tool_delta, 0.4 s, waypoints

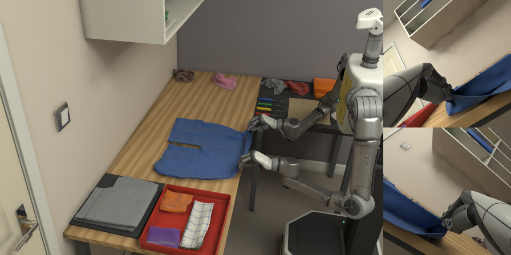R 323 1136 1819, -77 61 19, -60 -79 15, 0, tips 18 48 133, 27 55 136, 7 53 135, -11 51 131. L 241 1136 1494, -77 61 19, 60 79 -15, 0, tips 18 -46 135, 27 -56 136, 8 -54 135, -11 -51 132. Base. Camera 1195, 0 53 85, 100 0 0

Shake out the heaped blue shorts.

R499473502497500500500t505539476i490472485m497487492r500500500 L500527501504501501500t507454473i491527486m497513493r500500499 B500500500
